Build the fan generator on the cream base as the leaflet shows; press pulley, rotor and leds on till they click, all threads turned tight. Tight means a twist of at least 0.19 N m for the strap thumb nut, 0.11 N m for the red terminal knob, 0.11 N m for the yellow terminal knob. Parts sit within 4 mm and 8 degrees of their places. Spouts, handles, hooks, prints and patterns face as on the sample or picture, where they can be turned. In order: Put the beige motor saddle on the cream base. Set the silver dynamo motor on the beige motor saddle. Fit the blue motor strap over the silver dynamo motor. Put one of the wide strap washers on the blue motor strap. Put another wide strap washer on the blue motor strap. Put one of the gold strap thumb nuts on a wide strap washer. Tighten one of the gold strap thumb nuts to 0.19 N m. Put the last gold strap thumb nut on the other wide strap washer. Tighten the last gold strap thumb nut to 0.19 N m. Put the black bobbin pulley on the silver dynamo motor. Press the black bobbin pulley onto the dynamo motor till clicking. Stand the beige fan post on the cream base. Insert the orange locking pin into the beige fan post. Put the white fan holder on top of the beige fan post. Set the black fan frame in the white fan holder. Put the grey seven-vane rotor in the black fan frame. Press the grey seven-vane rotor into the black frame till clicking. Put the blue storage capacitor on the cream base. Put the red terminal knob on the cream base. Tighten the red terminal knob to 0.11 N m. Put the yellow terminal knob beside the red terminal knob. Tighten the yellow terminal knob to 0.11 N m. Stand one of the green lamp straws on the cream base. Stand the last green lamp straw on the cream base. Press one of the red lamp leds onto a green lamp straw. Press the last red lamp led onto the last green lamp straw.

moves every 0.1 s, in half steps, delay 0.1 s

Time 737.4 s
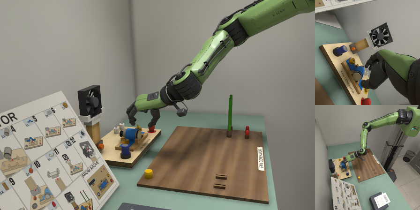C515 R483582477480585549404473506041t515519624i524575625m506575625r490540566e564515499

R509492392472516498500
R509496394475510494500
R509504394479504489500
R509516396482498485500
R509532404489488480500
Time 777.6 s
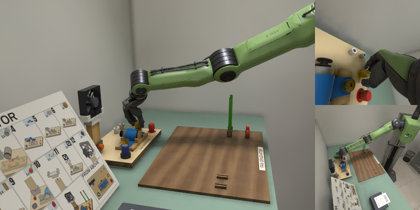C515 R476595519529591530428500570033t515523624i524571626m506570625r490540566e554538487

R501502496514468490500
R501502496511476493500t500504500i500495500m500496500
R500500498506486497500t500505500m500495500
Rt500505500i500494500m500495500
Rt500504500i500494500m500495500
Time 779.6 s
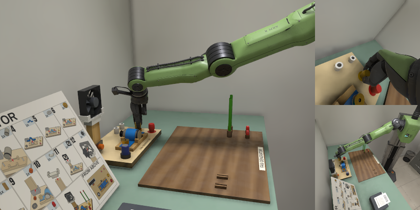C515 R476595519495600501511500599016t514530624i524562626m506561624r490541557e549531482

R506500497508550531500t504519494i498490497m500493498r500501499
R505500497508540527500t503516495i498491497m500495499
R504500499507530523500t502513496i498492497m500496499r499501499
R502500498505522519500t502515496i498490497
R502498500505512511500t502513496i498491497
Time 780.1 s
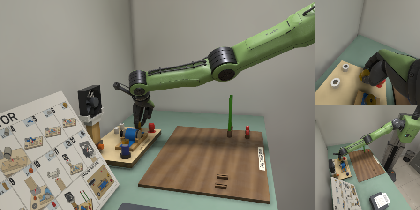C515 R477595519474596512543501590017t515530624i524562626m506561624r489543556e551536483

Rt503515496i498490497
R500498500t503517495i498489496m500495498
Rt503519494i498488496m500494498
Rt502514496i499491497m500495499
Rt501505499i499497499m500498500
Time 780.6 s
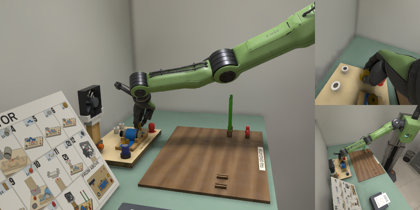C515 R477595519473595513545501589017t515530624i524563626m506561624r489543556e551536483

R500498500500498500500t500499500i500501500m500501500
Rt500498500i499502500m500503500
R500500500500498498500t500497500i500503500m500504500
R500500502499494496500t500496500i500504500m500504500
R498500502497490492500t500495500i500507500m500506501r500498504
R498498502494482485500t500497500i500505500r500499505
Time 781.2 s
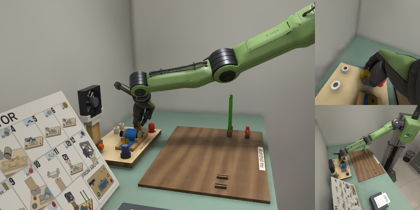C515 R476595519475596511541500591028t515525624i524568626m506566625r489542556e551535483

R496498501493474481500r501499505
R495498503493464475500i500500499m501502500r501499506
R495498503494454471500
R494498501496446469500r500499504
R494500499499440467500
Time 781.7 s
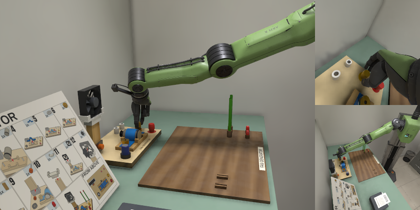C515 R476595520499600500502500600032t515523624i524571625m507570625r490540565e549531482

R494500497503436466500
R494500497507434467500
R494502497511432467500
R497502495515432468500
R497502494518434470500
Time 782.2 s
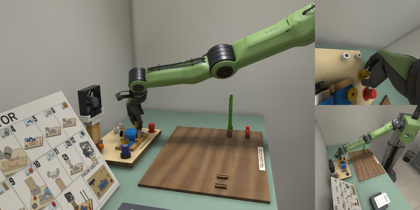C515 R476595520523596514450500587032t515523624i524571625m507570625r490540566e550534484

R497502492520438473500
R499502494519446478500
R499502494518456484500
R501502496514468490500
R501500496511476491500t500505500i500497500m500496500
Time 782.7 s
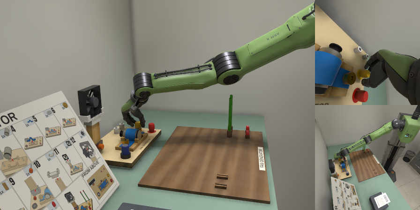C515 R476595519527587542417500555032t515523624i524571625m507570625r490540566e556540489

Ri500496500m500495500
Rt500505500i500496500m500495500
Rt500505500i500496500m500495500
R500500500498502502500t500504500i500496500m500495500
R500500500495508503500t500499500i500496500m500495500
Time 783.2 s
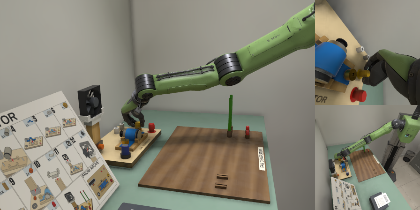C515 R476595519527586544415500552020t515529625i524565625m507564626r490540566e557540490

R500500502493516505500i500496500m499500500
R500500502489526509500t501508498i499498499m499497498
R501500504486534512500t502517495i499496498m499494497r500500497
R503498505482544516500t502515496i499495498m500493497
R503496506481554522500r500500497
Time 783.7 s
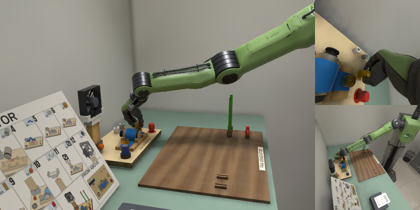C515 R476595519528592527431500572017t515531624i524564625m506563625r490540563e553537486

R503496506482560526500t501512497r500500497
R503496505484562528500
R505496505488562529500r500500497
R506498503490562531500r500501497
R506498503494562531500
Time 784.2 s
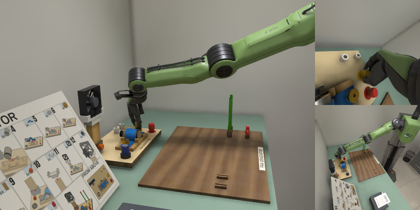C515 R476595519511599503478500598017t514531624i524563625m506562625r490540559e549531483

R506498501498562532500
R506498501501562533500r500501498
R508498499505558533500
R506500497508550531500t503514496i499494498
R506500497508540527500t503516495m500494498r500501499
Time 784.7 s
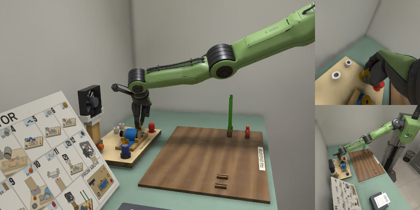C515 R476595519484598506529500596017t513531624i524563625m506562624r490542557e550533482

R504500499507530523500i498493498
R504500499506522517500
R502500498503512510500t504518495i498492498m500493498
R500500500501504504500
hold
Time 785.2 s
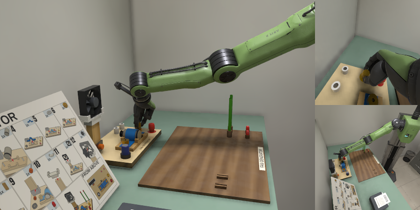C515 R477595519472595513545501589016t513531624i524563625m506562625r490543556e551536483

Rt505518494
Rt504514496i499494498m500494498
Rt501505499i500498499m500498499
R500498500t500499500i500501500m500501500
R500498500500498500500t500498500i500502500m500502500
R500498500498498498500t500497500i500503500m500504500
R498500502497494495500t500496500i500504500m500505500
R498500502497490492500t501494500i500505500m500506500r500498504
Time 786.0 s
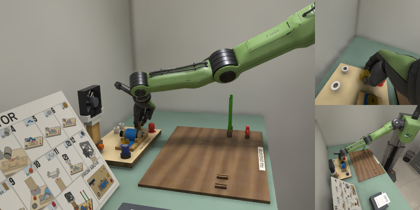C515 R476595519474596511542501591026t513526624i524568625m506566625r490543556e551536483

R498500502496482485500t502496500r500497506
R496498501495474481500m500503500r500498508
R495498503493464475500
R494498501492454471500r500500504
R494498501495446467500
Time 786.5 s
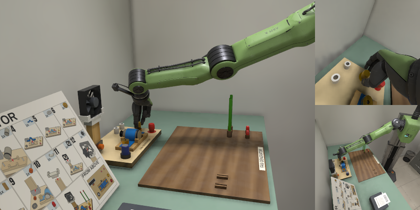C515 R476595520491600502518500598032t514523624i524570625m506570625r490540565e549532482

R494498499499440467500
R494500499503436466500
R494500497507434467500
R494502497511432467500
R495502495515432468500
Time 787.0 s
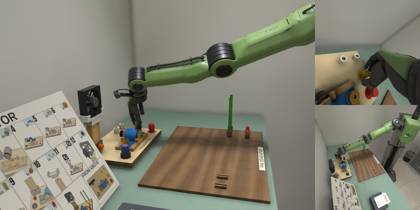C515 R476595520519598508462500592032t515523624i524570625m506570625r490540566e549532483

R497502494518434470500
R497502492520438473500
R499502492519446478500
R499502494518456484500
R501502496514468490500
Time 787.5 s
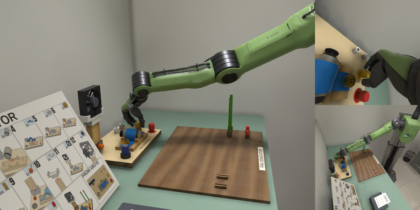C515 R476595519528589537421500561032t515523624i524570625m506570625r490540566e555539488

R500502498511476493500t500505500i500496500m500497500
R500500498i500495500m500496500
Rt500505500
Rt500505500i500495500m500496500
R500500500498502500500t500504500i500495500m500496500
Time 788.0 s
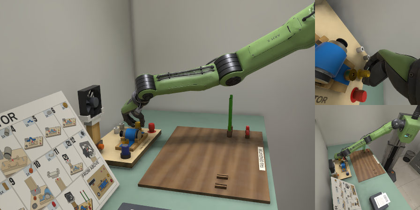C515 R476595519527586544415499552022t515528625i524565625m506566625r490540566e557540490

R500500500496508501500t501500500i500495500m500496501
R500498502493516505500t500499500i499500500m500496501
R500498502489526509500t501506498i499497499m500499499
R501498504484534512500t501514496i499494498m500497497r500501498
R501498504481544518500t502516496i499493498m500496497r500500497
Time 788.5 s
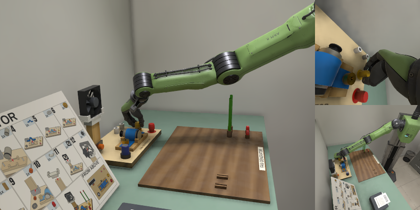C515 R476595519528590532425500566019t514529624i524563625m506563625r490540565e554538487

R501496504481552522500r500500497
R503496505482558526500t503515496i499493498r500500497
R503496505484562528500t503516495i499492497m499494498r500500497
R503496505488562531500t503518494i499491497
R505496505490564531500m499493497r500501497
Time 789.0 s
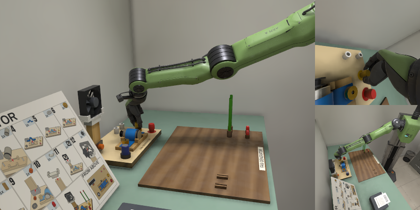C515 R476595519516599506467500594016t513531624i524563625m506562624r490540560e549532483

R506496503494564531500t504518494i498491497
R506498503498562532500m500494498r500501497
R506498501501560533500
R506498499505558535500
R506498499508550531500t505518494r500501499
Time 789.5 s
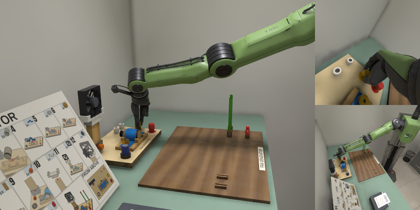C515 R476595519488599503521500598016t513531624i524563625m506562624r490541557e549532482

R506498499508540527500
R504498499507530523500
R504498499507522519500
hold
R500498500501504504500
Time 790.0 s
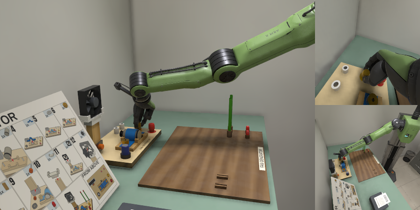C515 R476595519472595513544500590016t515531624i524563625m506562624r490542556e551536483

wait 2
Rt502514496i499492498m500496499
R500496500500498500500t501505499i500497499m500499500
Rt500499500i500501500m500501500
R500498502500498498500t500498500i500502500m500502500
R500498502499494496500t500497500i499503500m500504500
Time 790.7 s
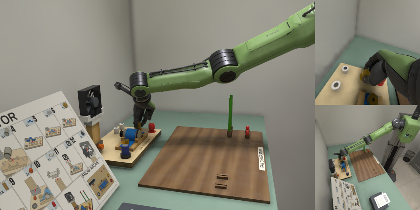C515 R476595519473595513544501590020t514529624i524565626m506563624r490542556e551536483

R500498502497490492500t501497500i500504500m500505500
R498498502494482485500t501495500i500505500m500505501r500499504
R496500501493474479500m500504501r500498506
R495500503493462475500r500498507
R495498503494454471500r500499505
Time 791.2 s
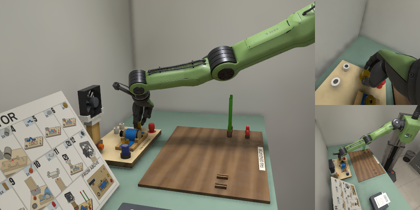C515 R476595519483598505530500595031t515524624i524570626m506569625r490541561e549533482

R496498501496446469500m501501500r500500504
R494500499499440467500
R494500497503436466500
R494500497507434467500
R494500497511432467500
